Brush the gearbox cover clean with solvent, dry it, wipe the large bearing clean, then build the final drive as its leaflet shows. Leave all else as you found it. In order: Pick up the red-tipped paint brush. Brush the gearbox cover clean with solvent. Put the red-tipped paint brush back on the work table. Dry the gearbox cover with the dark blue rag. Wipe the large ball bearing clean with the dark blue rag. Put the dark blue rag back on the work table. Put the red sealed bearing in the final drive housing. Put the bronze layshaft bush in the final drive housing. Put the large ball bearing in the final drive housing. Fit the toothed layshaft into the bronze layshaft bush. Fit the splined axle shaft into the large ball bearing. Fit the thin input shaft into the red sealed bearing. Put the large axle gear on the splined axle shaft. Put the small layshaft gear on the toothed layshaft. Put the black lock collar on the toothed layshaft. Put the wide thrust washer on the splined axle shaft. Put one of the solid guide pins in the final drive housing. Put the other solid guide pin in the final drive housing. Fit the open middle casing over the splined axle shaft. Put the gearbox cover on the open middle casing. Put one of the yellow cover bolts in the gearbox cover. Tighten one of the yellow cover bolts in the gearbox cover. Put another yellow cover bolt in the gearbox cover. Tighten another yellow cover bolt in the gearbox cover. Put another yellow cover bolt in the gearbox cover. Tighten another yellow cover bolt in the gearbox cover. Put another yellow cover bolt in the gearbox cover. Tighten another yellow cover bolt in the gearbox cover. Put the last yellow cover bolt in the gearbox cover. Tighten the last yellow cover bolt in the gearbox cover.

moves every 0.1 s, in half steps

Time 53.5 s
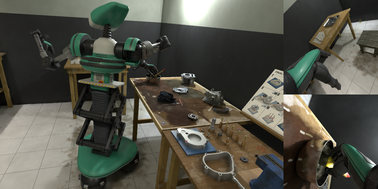C523 R538622675569567473537500593037t515520624i521571625m504572625r488566622l472567609e543539616 L287586672501600500473500404096t515512623i521394624m504394625r487393622l472396602e321589603

R503420494
R518424475499502499500
R536436451499504499500
R556458422500510500500
R570476404500514500500
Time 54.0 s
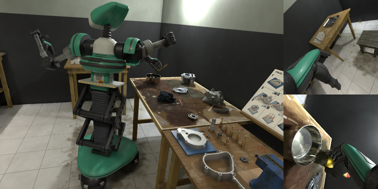C523 R547606663567567470541500591037t515520624i521571625m504572625r488566622l472567609e551530602 L287586672501600500473500404096t515512623i521394624m504394625r487393622l472396602e321589603

R576490399500516500500
R577496398499516499500
R577500398499516499500
R576500399499518499500
R571506403499516499500
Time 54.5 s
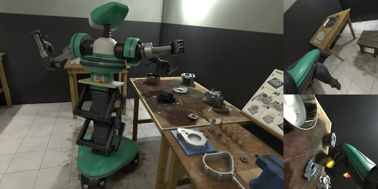C523 R566605636562567460554500584037t515520624i521571625m504572625r488566622l472567609e563539569 L287586672501600500473500404096t515512623i521394624m504394625r487393622l472396602e321589603

R567512410500514500500
R558534421499512499500e473630378
R550560433499508499500e463590412
R535566452497504497500
R521556473
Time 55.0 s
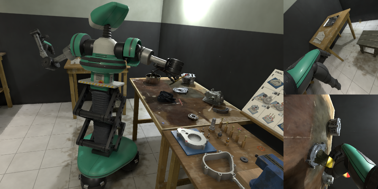C523 R578618619559567456560500580037t515520624i521571625m504572625r488566622l472567609e557566540 L287586672501600500473500404096t515512623i521394624m504394625r487393622l472396602e321589603

R511534488
hold
R500502497
hold
R500500500t505539486i499478493r500498500
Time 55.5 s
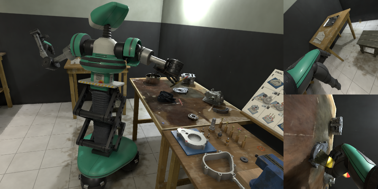C523 R579621617560567455560500580037t515520624i521571625m504572625r488566622l472567609e556567539 L287586672501600500473500404096t515512623i521394624m504394625r487393622l472396602e321589603

R501516499
R504540499
R517546490t503539486r500501500
R531536477t502539486i500477493r500502501
R544522465e471522448
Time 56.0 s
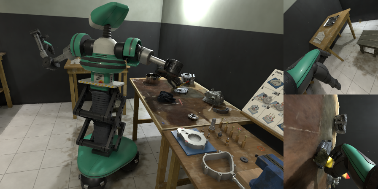C523 R584629614560567455560500580037t516520625i521571625m504571625r487566622l472567609e556568538 L287586672501600500473500404096t515512623i521394624m504394625r487393622l472396602e321589603

R556508457r499500500e465520443
R563500453e460518441
R565498452e452532444
R565498452e454530452
R562498452e459524461
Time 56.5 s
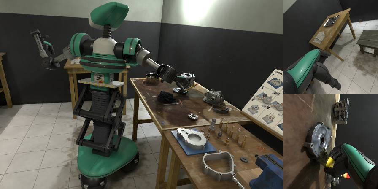C523 R600630602559567455560501580037t516520625i521571625m504571625r486566622l472567609e545575524 L287586672501600500473500404096t515512623i521394624m504394625r487393622l472396602e321589603

R551482461e463524471
R534458475t501539486r501499500e473516479
R503452506
R470464544
R448478574
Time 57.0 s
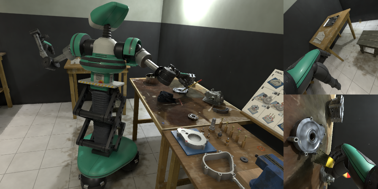C523 R602621604559567456560500580037t515520625i521571625m504571625r487566622l472567609e542577521 L287586672501600500473500404096t515512623i521394624m504394625r487393622l472396602e321589603

R438492586e562480571
R433498590e571462587
R433500590e574438603
R449512568e562424598
R471528540e547402590
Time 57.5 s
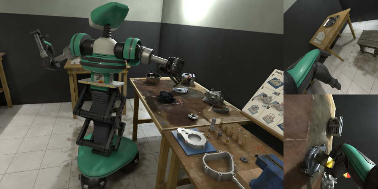C523 R587623624560566455560500580037t515520625i521571625m504571625r487566622l472567609e559565544 L287586672501600500473500404096t515512623i521394624m504394625r487393622l472396602e321589603

R492540515e530404578
R514536495e506472519
R532532479e483562451
R548518464e463600415
R560504453e456580416
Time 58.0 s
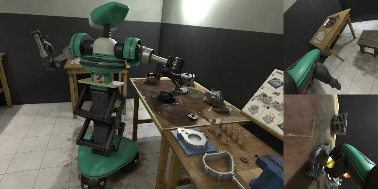C523 R594630620559567455560500580037t515520624i521571625m504572625r487566622l472567609e559565545 L287586672501600500473500404096t515512623i521394624m504394625r487393622l472396602e321588603

R566500448e460548429
R565498452
R565498452
R560496453
R554486459
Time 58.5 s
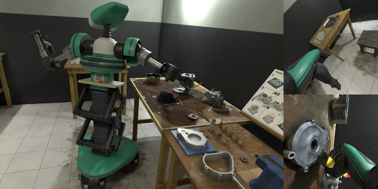C523 R610629607559567455560501580037t515520624i521571625m504572625r487566622l472567609e550574530 L287586672501600500473500404096t515512623i521394624m504394625r487393622l472396602e321589603

R540470472
R511456501e500492494
R480454532e518482516
R454470563
R439488585
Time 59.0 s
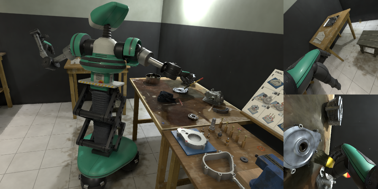C523 R608621614560567456560500580037t515520624i521571625m504572625r487566622l472567609e551571531 L287586672501600500473500404096t515512623i521394624m504394625r487393622l472396602e321588603

R435500592
R438504586
R447514570t502539486i499478493m501486495r501498499
R464526549e521396616
R488542522e508446574
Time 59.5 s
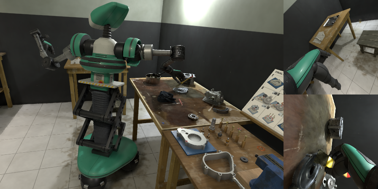C523 R595625632560566455560500580037t515520624i521571625m505572625r488566622l472567609e563548560 L287586672501600499473500404096t515512623i521394624m504394625r487393622l472396602e321589603

R513546494r500495499
R541526471
R557506459501500501500e491556422
R562500455m500486495r501497499e483574410
R562500452e474576418
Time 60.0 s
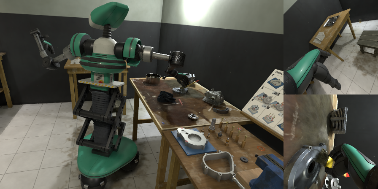C523 R607630624559567455560500580037t514520624i521571625m504572625r487566622l472567609e562556551 L287586672501600500473500404096t515512623i521394624m504394625r487393622l472396602e321588603

R563502451e471568429
R562494455e472552445
R553480460e475532455
R535466476
R507458507
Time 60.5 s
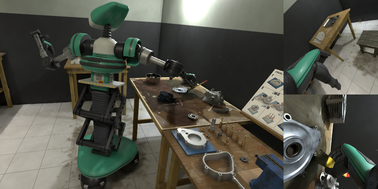C523 R619625614559567455560501580037t514520624i521571625m504572625r487566622l472567609e555568537 L287586672501600500473500404096t515512623i521394624m504394625r487393622l472396602e321589603

R480456543t503539486r501496499
R457472574
R448494588
R451506585e532382625
R460520569e517400623
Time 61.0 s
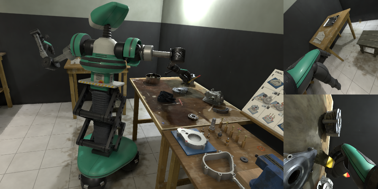C523 R609622634560566455560500580037t514520624i521571625m504572625r488566622l472567609e563551557 L287586672501600500473500404096t515512623i521394624m504394625r487393622l472396602e321589603

R475544538e503450589 Le499500501
R504550504
R534534475
R554512459
R562502452
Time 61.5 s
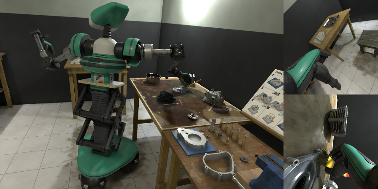C523 R615630631559567455560500580037t514520624i521571625m504572625r488566622l472567609e564547565 L287586672501600500473500404096t515512623i521394624m504394625r487393622l472396602e321589603

R560494453
R551480461
R540466469e487550439
R522456483
R510456493
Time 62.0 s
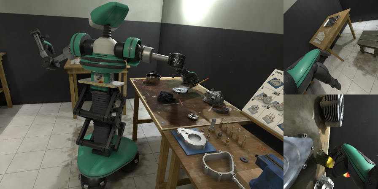C523 R625623623559567455560500580037t514520624i521571625m504572625r488566622l472567609e561558549 L287586672501600500473500404096t515512623i521394624m504394625r487393622l472396602e321588603

R501474499t504539486
hold
hold
hold
R483478510
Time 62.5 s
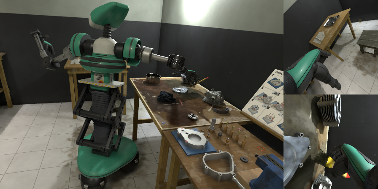C523 R625620623559567455560500580037t515520625i521571625m504572625r488565622l472567609e560560547 L287586672501600500473500404096t515512623i521394624m504394625r487393622l472396602e321588603

R461456522500498500500
R437438538500496500500
R418434547500496500500
R404448558500494500500
R394470561500490500500
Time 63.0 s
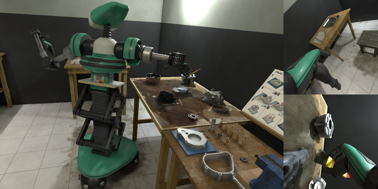C523 R605606635562567459556500583037t516520625i521571625m504572625r488565622l472567609e562557550 L287586672501600500473500404096t515512623i521394624m504394625r487393622l472396602e321588603

R388488564499488501500e514422571
R386496565499490501500e508418590
R386500565499490501500
R386500565500488500500
R388502564500488500500
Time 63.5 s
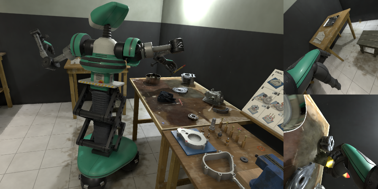C523 R576605652566566465547500588037t516520625i521571625m504572625r488565622l472567609e562537573 L287586672501600500473500404096t515512623i521394624m504394625r487393622l472396602e321588603

R389500565499488501500
R389502565500488503500
R391508564500490503500
R399532559500492500500e454504601
R413558552500492500500
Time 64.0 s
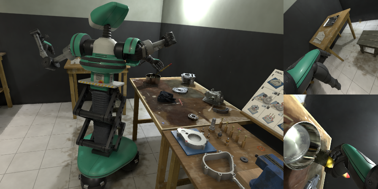C523 R548610669569566471539500592037t516520625i521571625m504572625r488565622l472567609e551530602 L287586672501600500473500404096t515512623i521394624m504394625r487393622l472396602e321589603

R433582539
R455590528
R471578516
R483552508501498501500
R494524503
